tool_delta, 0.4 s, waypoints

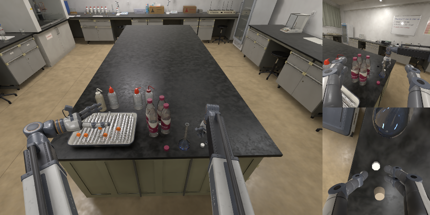R 273 791 640, 0 100 0, -41 -1 91, 36, tips 0 -27 146, 12 26 147, -12 26 147. L -264 472 518, 86 7 50, 50 -7 -86, 126, tips 0 75 145, 12 -74 147, -12 -74 147. Camera 862, 0 64 77, 100 0 0

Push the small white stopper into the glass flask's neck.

R500496553500500501501t500501500i500500500m500500500 L500500500500500500500
